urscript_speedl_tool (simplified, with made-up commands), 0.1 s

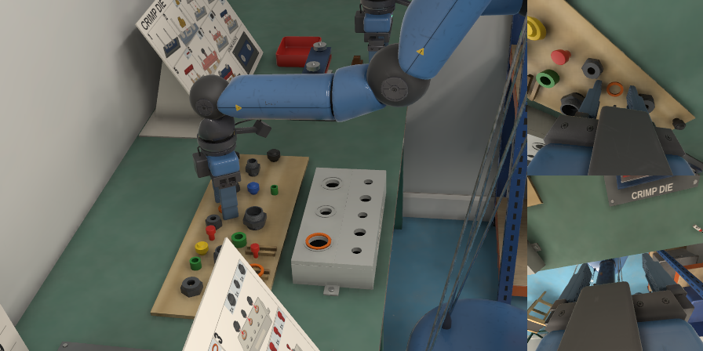R 175 727 1461, 0 100 0, 21 0 98, 94. L -141 845 1180, 0 100 0, -29 0 96, 47. Base. Camera 857, -5 55 83, 100 8 0

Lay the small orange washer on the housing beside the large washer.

right: speedl(in_tool([0.000, 0.000, 0.000, 0.00, 0.00, 0.00]), a=5)
right: rq_move(0)
left: speedl(in_tool([0.000, 0.000, 0.000, 0.00, 0.00, 0.00]), a=5)
left: rq_move(184)
set_base([0.000, 0.000, 0.00])
